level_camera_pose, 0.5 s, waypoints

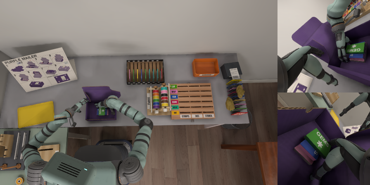R -287 1397 284, 0 100 10, -100 0 1, 81, tips 12 -15 101, 18 94 101, 3 96 101. L -409 1288 264, 18 95 25, -55 31 -78, 81, tips 13 11 103, 19 -89 104, 3 -90 105. Base. Camera 2206, -1 96 27, 100 1 0
R428849321500600510400500501081t500500500i500500500m500500500 L398822316518595525445531422081t500500500i500500500m500500500 B500500500

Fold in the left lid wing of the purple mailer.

R429851321501600509400501501081t501502501i500498501m501499501 L400822317516596522444527422081t500499500i500496498m500501500
